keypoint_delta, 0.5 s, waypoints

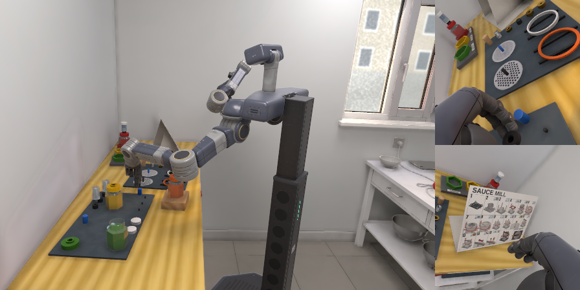R 50 337 1906, 0 100 0, -86 0 52, 96, tips 15 -12 123, 21 106 124, 4 106 125, -13 107 122, -28 104 102. L -333 648 1407, 0 100 0, 17 0 -99, 14, tips 15 -32 123, 23 -60 125, 6 -60 125, -10 -41 58, -21 -39 53. Base. Camera 739, 2 30 95, 100 -6 0

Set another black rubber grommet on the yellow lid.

R500500501500501499500500499 L430445441504500514496500482t502485496i499508497m499507497r499498498l500498498 B500500500
